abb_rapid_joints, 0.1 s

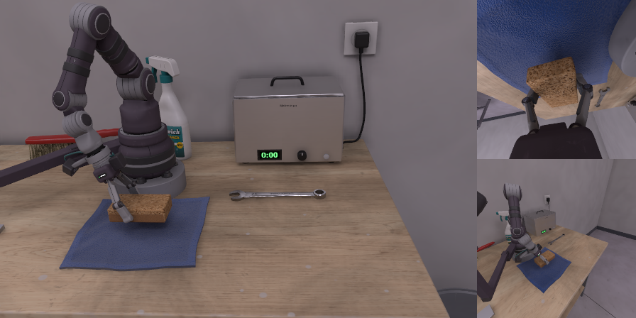R joints 56 33 -16 131 -33 24 -102, 146 -121 58, 29 28 -91, -69 72 0, 61. Camera 871 -451 497, -70 58 -41, 66 75 -5
MoveAbsJ [55.9,33.0,-15.7,130.8,-33.5,23.8,-101.6], vmax, fine, tool0;
g_MoveTo 60.9;

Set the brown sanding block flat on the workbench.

MoveAbsJ [46.6,30.5,-9.0,132.9,-29.7,15.0,-81.7], vmax, fine, tool0;
g_MoveTo 49.0;
